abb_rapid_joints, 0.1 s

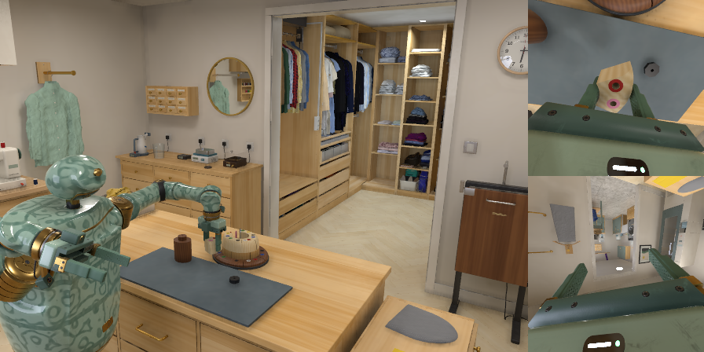R joints 53 140 -21 144 81 -22 58, 401 -354 1296, 96 6 -29, -12 97 -21, 110. L joints 81 90 -68 119 -126 115 56, 366 436 1006, 0 0 -100, 90 -43 0, 49. Torso joints 313. Base. Camera 829 -1056 1671, -16 96 -23, 99 17 1
T_ROB_R: MoveAbsJ [52.9,140.4,-21.0,143.5,81.0,-21.7,57.9], vmax, fine, tool0;
T_ROB_R: g_MoveTo 110.0;
T_ROB_L: MoveAbsJ [80.9,89.6,-68.4,119.5,-126.4,115.0,56.2], vmax, fine, tool0;
T_ROB_L: g_MoveTo 48.7;
Set_torso [313.0];
Set_base [0.0,0.0,0.0];

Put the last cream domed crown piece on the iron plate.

T_ROB_L: MoveAbsJ [80.6,91.4,-67.1,114.2,-126.9,116.7,66.3], vmax, fine, tool0;
T_ROB_L: g_MoveTo 38.1;
